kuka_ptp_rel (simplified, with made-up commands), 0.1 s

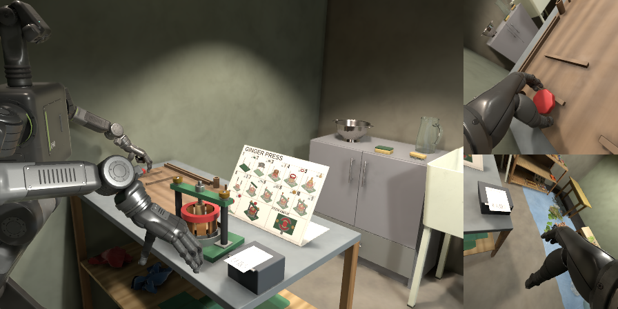R joints 66 89 -77 122 -126 57 -125, 400 -403 991, 0 0 -100, 99 -17 0, 96, tips 15 -12 123, 21 106 124, 4 106 125, -13 107 122, -28 104 102. L joints 105 115 -134 83 116 -27 -44, 215 667 841, 0 0 -100, -99 -13 0, 72, tips 15 -3 124, 24 -90 126, 6 -91 126, -10 -40 66, -21 -39 59. Torso joints 358. Base. Camera 435 -1117 1434, 13 95 -28, 99 -13 1

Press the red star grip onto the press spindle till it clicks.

L: GRIP(63.0)
